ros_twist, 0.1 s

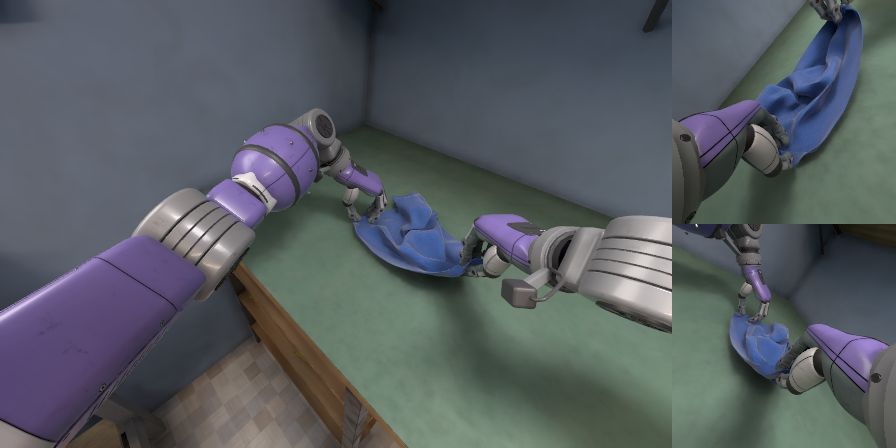R 479 -180 83, 21 3 -98, 97 14 21, 0, tips 15 42 123, 21 55 125, 4 52 124, -12 50 122. L 663 -13 14, -1 -1 -100, -16 99 -1, 15, tips 16 -37 121, 21 -65 124, 4 -68 124, -12 -67 121. Base. Head 5 42. Camera 197 7 410, 74 7 -67, 9 -100 0

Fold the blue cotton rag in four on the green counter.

right_twist: {linear: {x: 0.000, y: 0.000, z: 0.000}, angular: {x: 0.00, y: 0.00, z: 0.00}}
right_gripper: {position: 0.000}
right_thumb: {thumb_x: 0.000, thumb_y: 0.000, thumb_z: 0.000}
right_index: {index_x: 0.000, index_y: 0.000, index_z: 0.000}
right_middle: {middle_x: 0.000, middle_y: 0.000, middle_z: 0.000}
right_ring: {ring_x: 0.000, ring_y: 0.000, ring_z: 0.000}
left_twist: {linear: {x: 0.000, y: 0.000, z: 0.000}, angular: {x: 0.00, y: 0.00, z: 0.00}}
left_gripper: {position: 0.007}
left_thumb: {thumb_x: 0.000, thumb_y: -0.024, thumb_z: 0.004}
left_index: {index_x: -0.010, index_y: 0.013, index_z: -0.002}
left_middle: {middle_x: 0.000, middle_y: 0.029, middle_z: -0.004}
left_ring: {ring_x: 0.000, ring_y: 0.013, ring_z: 0.000}
cmd_vel: {linear: {x: 0.000, y: 0.000}, angular: {z: 0.00}}
head: {pan: 0.00, tilt: 0.00}
